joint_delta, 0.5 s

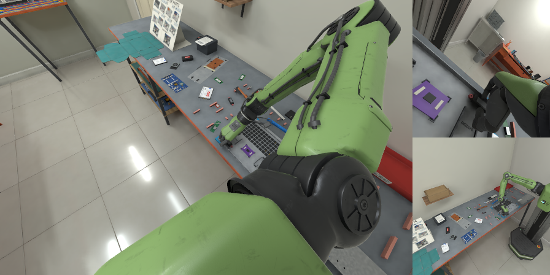R joints -60 118 110 27 30, 335 -296 10, 15 6 -99, -10 99 4, 13, tips 18 26 107, 18 65 107, 6 44 72, -10 40 65. Torso joints 659. Base. Camera 107 -37 598, 44 -27 -86, -53 -85 0

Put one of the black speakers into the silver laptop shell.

R502501502499502503t500500500i499505502m500500502r500500500 T521 B500500500
